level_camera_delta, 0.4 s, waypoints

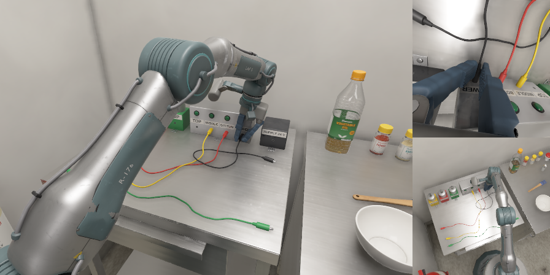R 118 446 766, -18 98 9, -92 -20 34, 10. Base. Camera 481, 0 50 86, 100 0 0

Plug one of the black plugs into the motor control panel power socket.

R499500499500500500515 B500500500
